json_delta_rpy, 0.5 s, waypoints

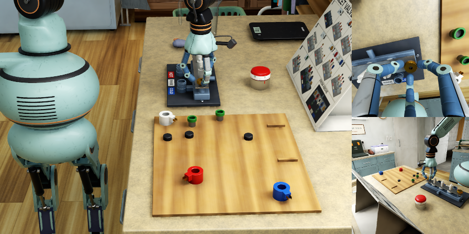R -224 -496 941, 0 -1 -100, -76 65 -1, 33, tips 0 -24 146, 21 13 146, -22 12 147. Base. Camera -1763 -421 1697, 87 0 -50, -1 -100 -2

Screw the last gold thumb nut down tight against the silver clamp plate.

{"arm": {"position": {"x": 0.3, "y": -0.1, "z": 1.7}, "rotation": {"roll": 0.3, "pitch": 0.5, "yaw": 62.0}, "grip": 0.24, "thumb": {"thumb_x": 0.0, "thumb_y": -0.5, "thumb_z": 0.5}, "index": {"index_x": 1.3, "index_y": 0.0, "index_z": 0.5}, "middle": {"middle_x": -0.4, "middle_y": 0.4, "middle_z": 0.5}}, "base": {"forward": -0.1, "left": 0.0, "turn_left": 0.0}}
